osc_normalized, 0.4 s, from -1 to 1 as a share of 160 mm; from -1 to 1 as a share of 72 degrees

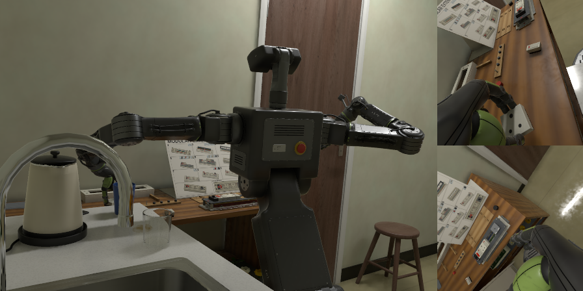R 237 -330 350, 14 95 -29, 50 -32 -80, 96, tips 15 -12 123, 21 106 124, 4 106 125, -13 107 122, -28 104 102. L 298 523 83, 0 0 -100, -55 83 0, 39, tips 15 -20 124, 24 -74 125, 7 -74 125, -10 -40 60, -21 -39 54. Base. Camera -1300 798 534, 91 -40 -14, -39 -92 6

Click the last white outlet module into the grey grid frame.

[-0.001, -0.002, 0.000, 0.000, 0.000, 0.000, -1.00, 0.000, 0.000, 0.000, 0.000, 0.000, 0.000, 0.000, 0.000, 0.000, 0.000, 0.000, 0.000, 0.000, 0.000, 0.000, 0.251, -0.563, 0.084, 0.003, -0.002, 0.068, 0.50, 0.000, 0.000, 0.000, 0.000, 0.000, 0.000, 0.000, 0.000, 0.000, 0.000, -0.005, -0.008, -0.002, -0.006, -0.006, 0.000, 0.000, 0.000]
